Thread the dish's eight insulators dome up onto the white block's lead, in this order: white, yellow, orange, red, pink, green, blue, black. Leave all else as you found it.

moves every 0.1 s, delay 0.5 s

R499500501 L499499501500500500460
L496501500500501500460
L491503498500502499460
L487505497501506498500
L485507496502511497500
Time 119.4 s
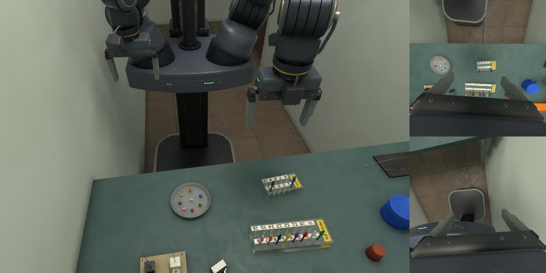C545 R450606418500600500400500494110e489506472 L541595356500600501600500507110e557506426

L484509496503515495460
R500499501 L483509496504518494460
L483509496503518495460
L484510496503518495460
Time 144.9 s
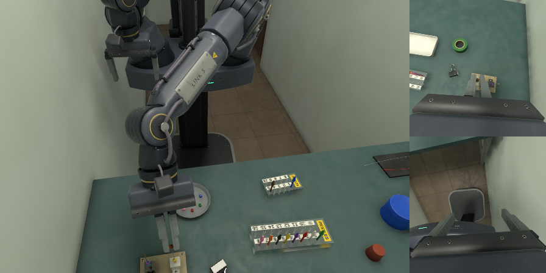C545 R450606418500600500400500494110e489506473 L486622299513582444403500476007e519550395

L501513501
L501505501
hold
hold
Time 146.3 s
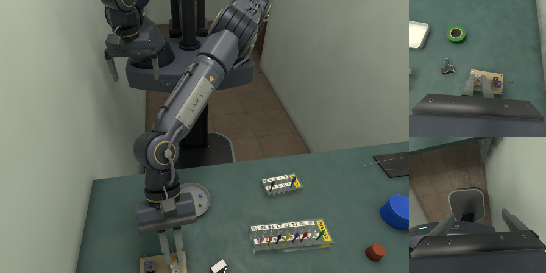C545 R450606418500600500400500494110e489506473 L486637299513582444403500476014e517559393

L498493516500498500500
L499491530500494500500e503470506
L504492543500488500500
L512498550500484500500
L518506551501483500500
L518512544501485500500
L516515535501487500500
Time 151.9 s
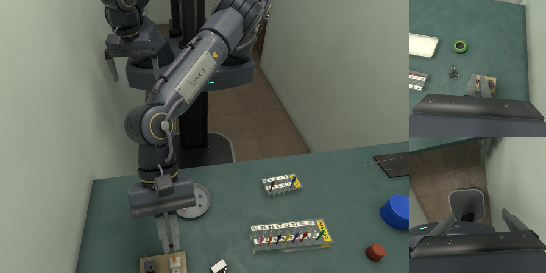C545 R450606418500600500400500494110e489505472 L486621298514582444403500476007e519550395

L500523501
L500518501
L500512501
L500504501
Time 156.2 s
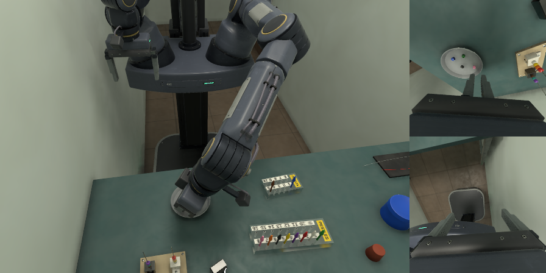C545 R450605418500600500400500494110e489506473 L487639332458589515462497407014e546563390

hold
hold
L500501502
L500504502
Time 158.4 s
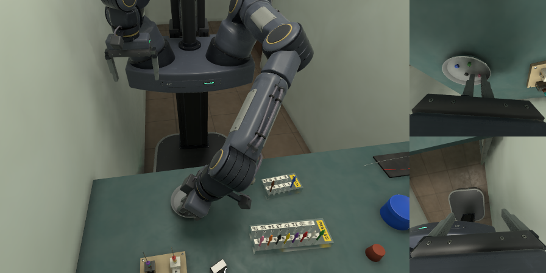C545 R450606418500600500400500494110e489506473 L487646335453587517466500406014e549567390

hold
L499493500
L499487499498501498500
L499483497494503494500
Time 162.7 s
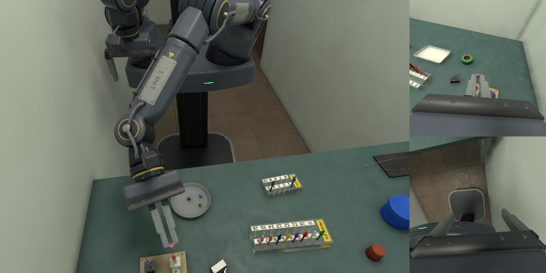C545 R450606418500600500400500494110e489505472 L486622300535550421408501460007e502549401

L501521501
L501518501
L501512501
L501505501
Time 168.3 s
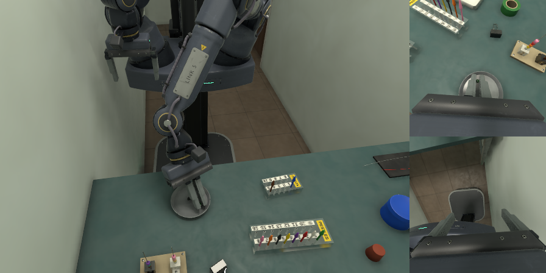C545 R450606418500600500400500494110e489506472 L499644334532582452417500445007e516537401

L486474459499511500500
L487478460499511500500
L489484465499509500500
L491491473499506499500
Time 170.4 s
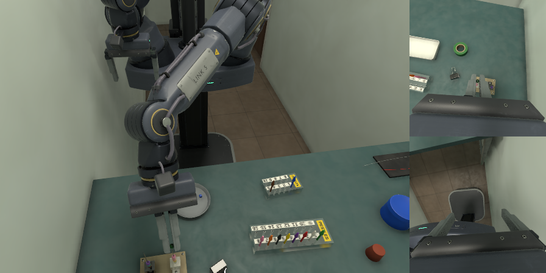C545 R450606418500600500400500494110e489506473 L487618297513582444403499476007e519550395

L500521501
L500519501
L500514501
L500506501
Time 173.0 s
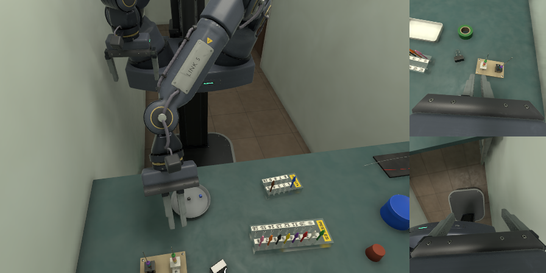C545 R450606418500600500400500494110e489506473 L489630316515578439403500476014e520537400

L506510515
L503508509499499499500
L501504503
hold
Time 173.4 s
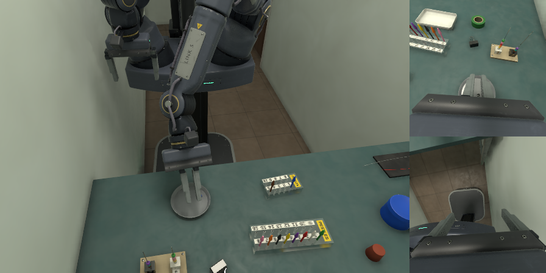C545 R450606418500600500400500494110e489506473 L496636333517573434403500475014e514528407

hold
hold
hold
L500502501
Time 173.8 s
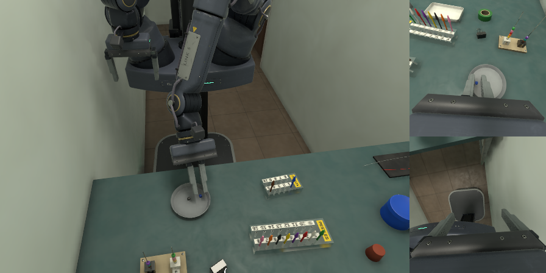C545 R450606418500600500400500494110e489505472 L499640340519571432404500474014e512529407

L500504501
L501505500
L500505500
L500505501
L500504501
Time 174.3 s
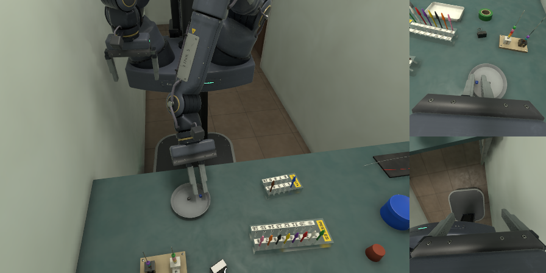C545 R450606418500600500400500494110e489505472 L499641340519571432404500473014e511529407

L500503500
L500503500
L499503501
L499502501
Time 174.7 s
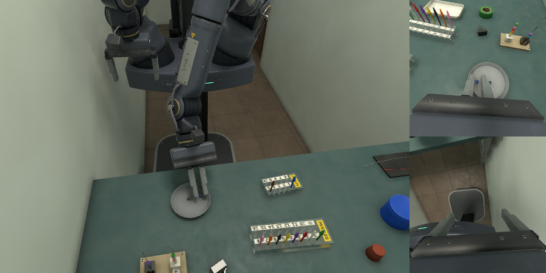C545 R450606418500600500400500494110e489505472 L499644340519571432404500473014e511531406

hold
hold
L499500501500500501493
hold
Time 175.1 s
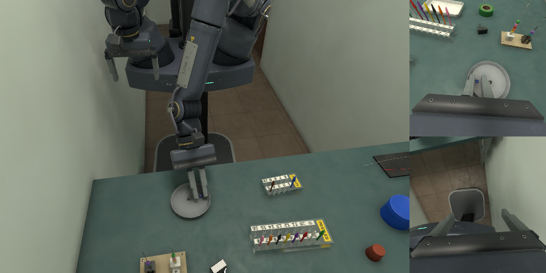C545 R450606418500600500400500494110e489505472 L499645340519571432404500473014e510533405

L500499501
hold
hold
hold
hold
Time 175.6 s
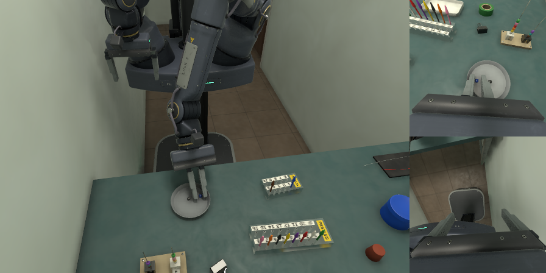C545 R450605418500600500400500494110e489505472 L499646340519571432404500473014e510533405

L500500500500500500497
L500500500500500500504
hold
hold
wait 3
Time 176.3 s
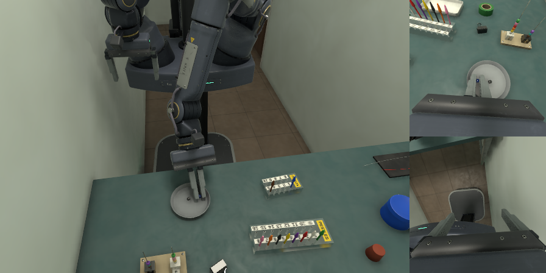C545 R450605418500600500400500494110e489505472 L499646340519571432404500473007e510533405

L500494500
L500488499501498502500
L499484497502494506500
L499486495503491510500
L499486494505489513500
L499487493505489514500
L498487492505488514500
L498488491505488514500
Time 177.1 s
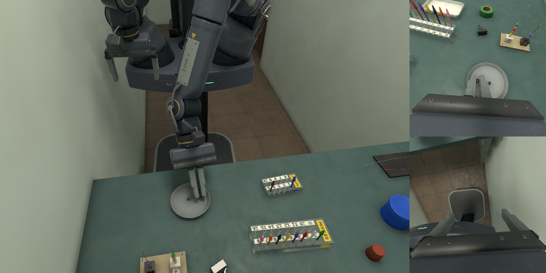C545 R450606418500600500400500494110e489505472 L499643340519572433404498471007e511531406

L498488490505488514500
L498490490505488514500
L498489490505488514500
L498490489505488514500
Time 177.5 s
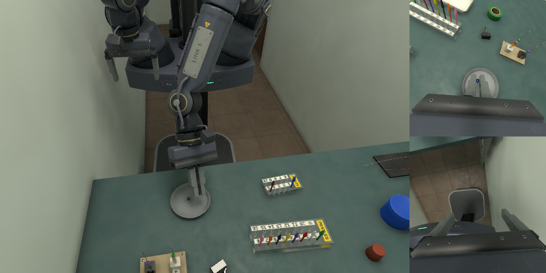C545 R450606418500600500400500494110e489505472 L498638337514579441412483456007e518527406

L498490489505488514500
L498491489505488515500
L497491489504488514500
L497491489505488514500
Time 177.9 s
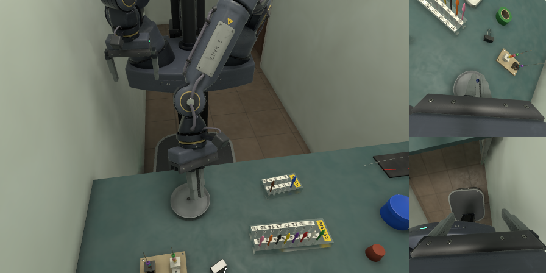C545 R450606418500600500400500494110e489505472 L497633332507586450427470439007e529527404

L496492489505488514500
L497492489505488514500
L497492489505488514500
L496492489505488515500
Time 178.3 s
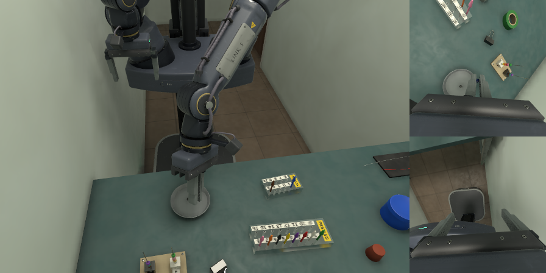C545 R450605418500600500400500494110e489505472 L496629328496590457446462425007e538529402

L496492489505488515500
L496492488505488514500
L496492488505487514500
L495493489505488514500
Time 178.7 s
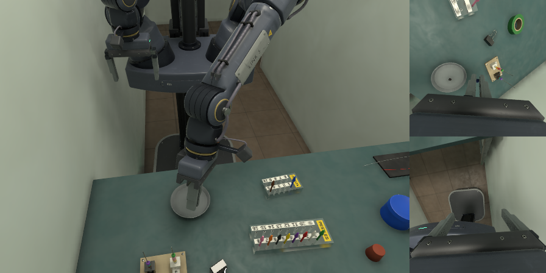C545 R450605418500600500400500494110e489505473 L495626323485591463469460414007e545533399

L496493489505488514500
L495494488505488515500
L495494488505488514500
L495494488505488514500
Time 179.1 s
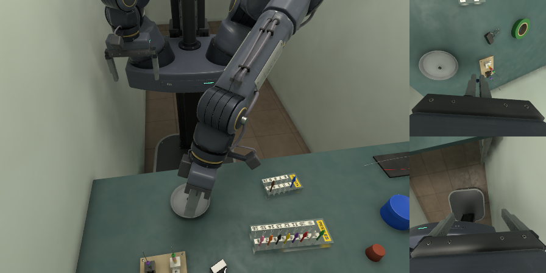C545 R450605418500600500400500494110e489505473 L493623317472590466494463407007e550539397

L495494488505488514500
L495494488505487515500
L495495488504488514500
L495496488504488514500
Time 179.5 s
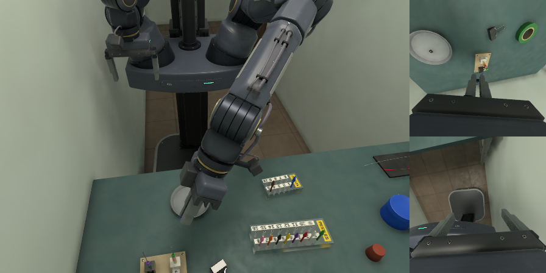C545 R450605418500600500400500494110e489505473 L491621312459585467518472406007e553544396

L495497489504490512500
L496498491504492510500
L497499493502494507500
L498500495501497503500
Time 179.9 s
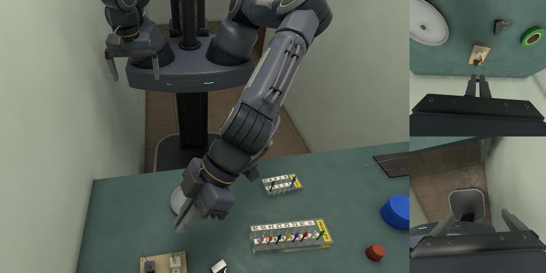C545 R450605418500600500400500494110e489505473 L489619307449578465540486410007e554550394

L499499498500499501500
hold
hold
hold
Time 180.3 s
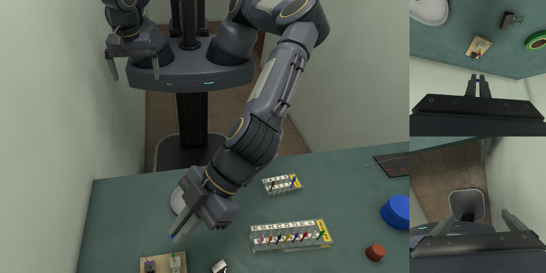C545 R450605418500600500400500494110e489505473 L487618302441571462554499416007e555555393

hold
L499506500
L499512499
L499512500
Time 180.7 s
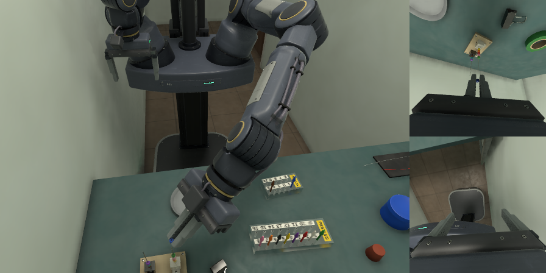C545 R450605418500600500400500494110e489505473 L487618301441570461555500417007e554556392

L499508501
L499506501
L500507501
L500512501
L501519501
L500518501
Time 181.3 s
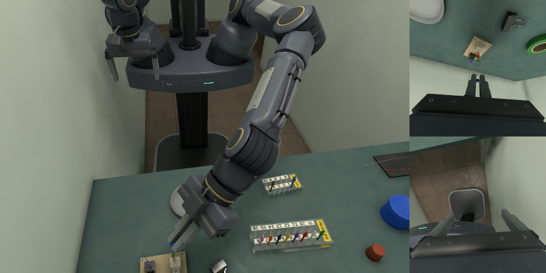C545 R450606418500600500400500494110e489505473 L486622300441570461555500416007e554559392

L500513501
L500507501
hold
hold
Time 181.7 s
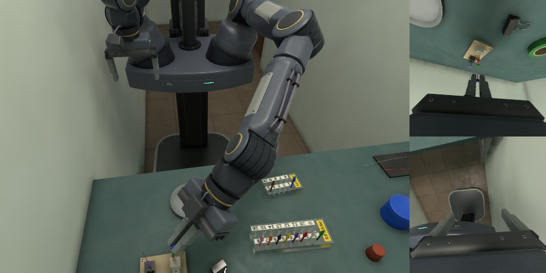C545 R450605418500600500400500494110e489505473 L486626300441570461555500416007e553562391

hold
L500499501500500500510
L500499501500500500507
hold
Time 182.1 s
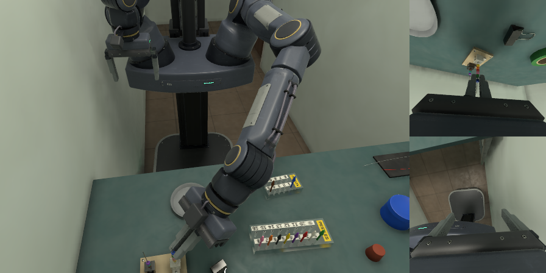C545 R450605418500600500400500494110e489505473 L486632300441570461555500417007e553566391

hold
hold
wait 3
L500499501
L501498502
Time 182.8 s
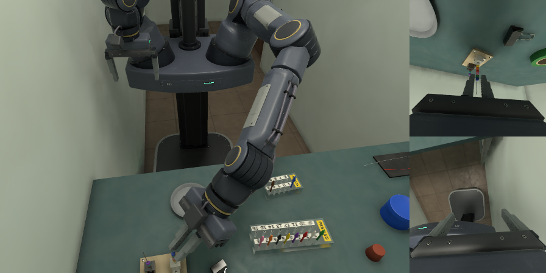C545 R450605418500600500400500494110e489505473 L486632300441570461555500416014e553566391

L504497506501500499500
L506496511502500497500
L507497517504500493500
L507499521507501488500
L506500523510501485500
L505501524511501484500e480479502
L504502526511501483500e479483502
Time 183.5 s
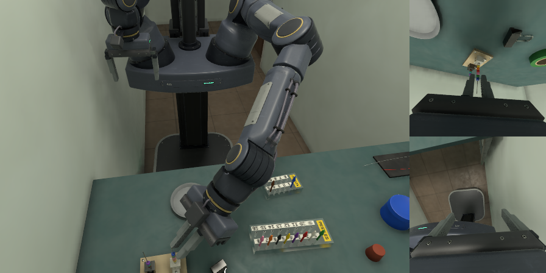C545 R450606418500600500400500494110e489505473 L488632302441571462555500417014e554565391

L503503525510501483500
L502504526511501483500
L502504526511501483500
L501505525510500483500
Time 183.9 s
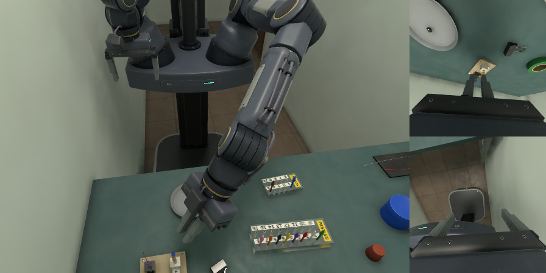C545 R450606418500600500400500494110e489505473 L491632310455584471554500416014e552554392

L501505525511501483500
L501506524511501483500
L501508524511501483500
L500508524511501483500
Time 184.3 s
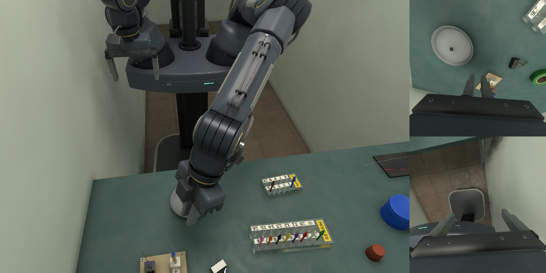C545 R450605418500600500400500494110e489506473 L492633321477596485553500415014e542547393

L500509523510501483500
L500509518509501486500
L501509514507500488500
L501508510505500492500
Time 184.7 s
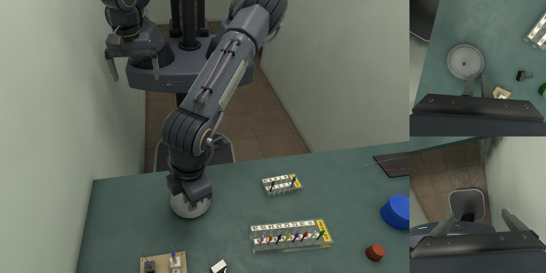C545 R450605418500600500400500494110e489506473 L493635331502600500552499415014e531547394

L501507507
L501503503501500499500
hold
hold
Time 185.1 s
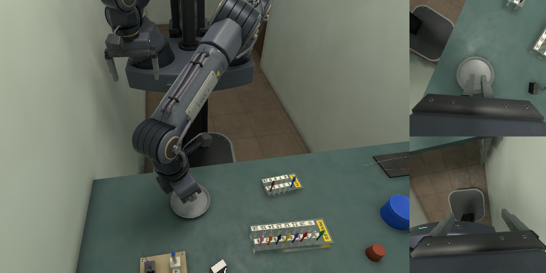C545 R450606418500600500400500494110e489506473 L493639339524596514551500414014e518554394

L499500501
hold
hold
hold
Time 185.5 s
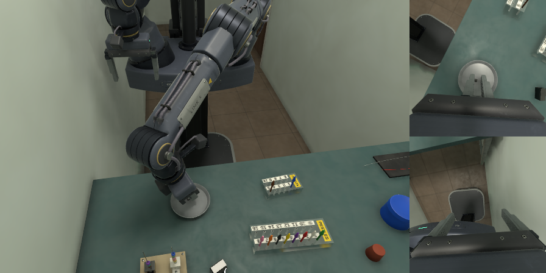C545 R450606418500600500400500494110e489506473 L493642341529594517551500414014e514559394

L500501502
L499503502500499500500
L499505502500498500500
L499507502500498500500
L499508502
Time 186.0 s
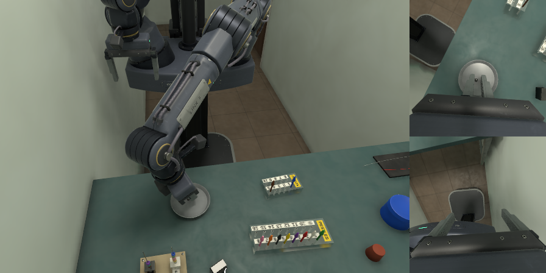C545 R450606418500600500400500494110e489506473 L493642341529594517551500414014e514560394

L499508502
L500505501
L501503501
hold
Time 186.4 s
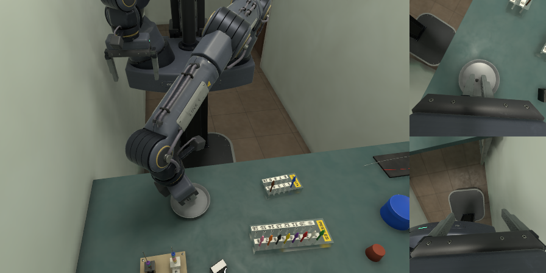C545 R450606418500600500400500494110e489506473 L493644342529594518552500415014e514561394

hold
L500499501500500500493
hold
hold
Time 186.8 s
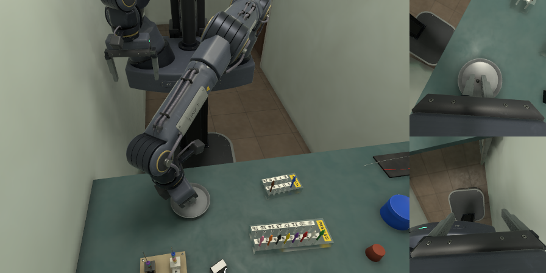C545 R450606418500600500400500494110e489506473 L492647342529594518553500415014e513563394

hold
hold
L500499501500500500497
hold
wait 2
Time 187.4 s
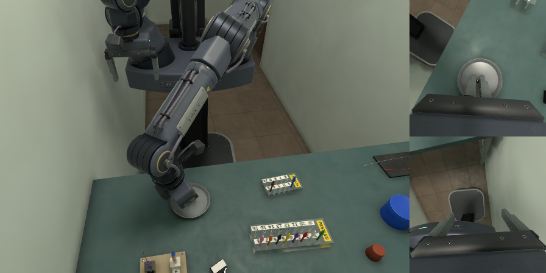C545 R450606418500600500400500494110e489506473 L492647342529594518553500415008e513563394

hold
L500494501499499500500
L500488499498499502500
L500484497494499506500
L500483494491498509500
L499483492489497512500
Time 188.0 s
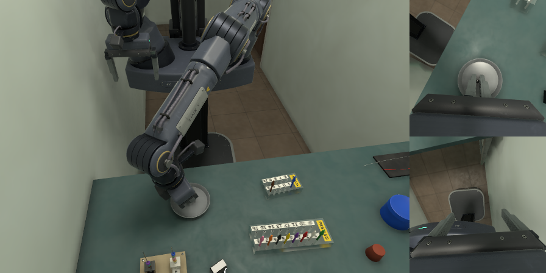C545 R450606418500600500400500494110e489506473 L492647342529594518553500415007e513563394

L498484491488497513500
L498485489488497513500
L498485488488496514500
L497486487488496514500
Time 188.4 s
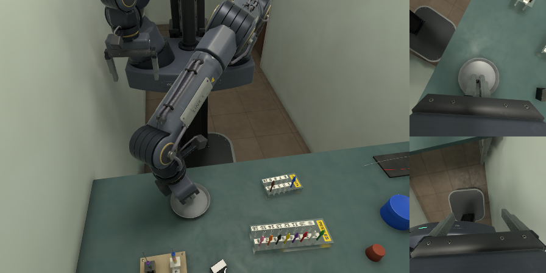C545 R450606418500600500400500494110e489506473 L492642341523596513554498416007e516557394

L497486486487497513500
L497487486487497513500
L497487485487497514500
L498488485488497514500
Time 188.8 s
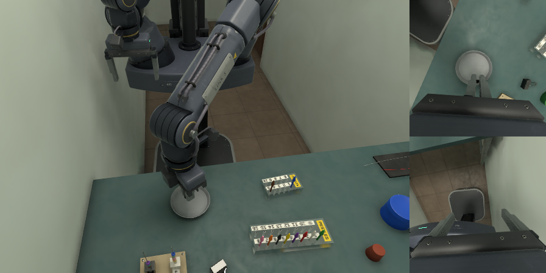C545 R450606418500600500400500494110e489506473 L491636336505600497559495419007e527543396

L497488484488496514500
L497489484488496513500
L497489485488497513500
L497489484487497513500
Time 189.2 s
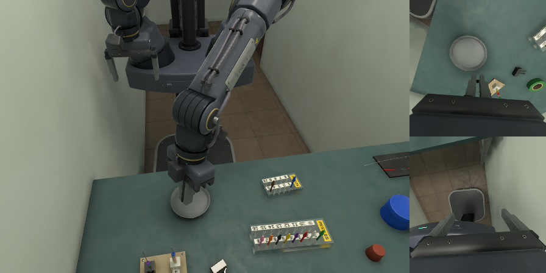C545 R450605418500600500400500494110e489506473 L490631329486597478564492424007e536535398

L497489483487497513500
L496490483487497513500
L497491483488497513500
L497491483487497514500
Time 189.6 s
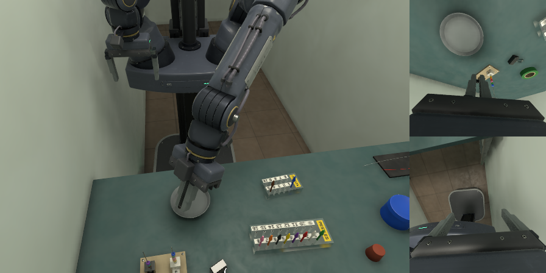C545 R450605418500600500400500494110e489506473 L489626322469586461570493429007e545533400

L497491482487496514500
L496492483488497513500
L496493483488497513500
L498495485489497511500
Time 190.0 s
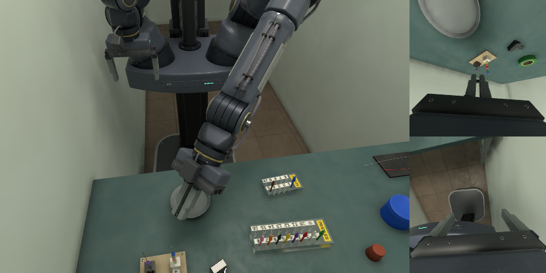C545 R450605418500600500400500494110e489506473 L488622314456570444574494433007e551535399

L498496487491497509500e506522495
L498497491494498506500e503517496
L498499494e501514496
L499500497499500501500e502508499
